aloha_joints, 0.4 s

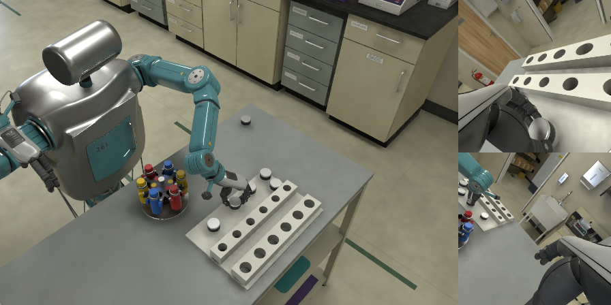R joints 144 77 -59 132 115 -115 60, 299 -314 322, 0 0 -100, 100 -1 0, 96, tips 15 -12 123, 21 106 124, 4 106 125. L joints 117 2 -117 70 80 -87 118, 624 75 42, 0 0 -100, -64 -77 0, 32, tips 15 -22 124, 21 -70 125, 4 -70 125. Torso joints 209. Base. Camera 1035 -568 1016, -40 59 -70, 83 56 1
[2.039, 0.034, -2.045, 1.230, 1.388, -1.513, 2.060, 0.34, 0.015, -0.022, 0.124, 0.021, -0.070, 0.125, 0.004, -0.070, 0.125, 2.518, 1.350, -1.038, 2.295, 2.015, -2.009, 1.054, 1.00, 0.015, -0.012, 0.123, 0.021, 0.106, 0.124, 0.004, 0.106, 0.125, 0.209, 0.000, 0.000, 0.000]

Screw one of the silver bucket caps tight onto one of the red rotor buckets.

[2.051, 0.034, -2.036, 1.230, 1.398, -1.529, 2.060, 0.17, 0.017, -0.048, 0.117, 0.020, -0.052, 0.120, 0.005, -0.060, 0.122, 2.519, 1.351, -1.037, 2.295, 2.015, -2.010, 1.054, 1.00, 0.015, -0.012, 0.123, 0.021, 0.106, 0.124, 0.004, 0.106, 0.125, 0.209, 0.000, 0.000, 0.000]
